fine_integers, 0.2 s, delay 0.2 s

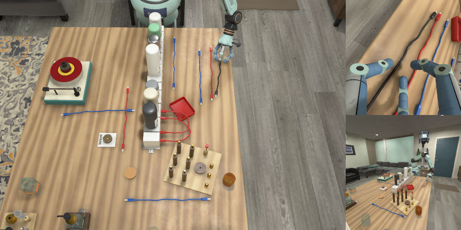R 420 392 31, 63 -25 -74, 2 -94 33, 36, tips 0 -30 145, 21 12 144, -21 12 144. Base. Camera 1625 114 1469, -50 0 -87, 0 100 0
41989,39237,3132,26632,1944,9322,3592,0,-2978,14526,2075,1208,14391,-2100,1180,14421,0,0,0

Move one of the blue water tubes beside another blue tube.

44990,34702,9126,26326,1650,9545,5193,0,-3441,14669,2914,1678,14613,-2946,1653,14639,-3,-7,-1
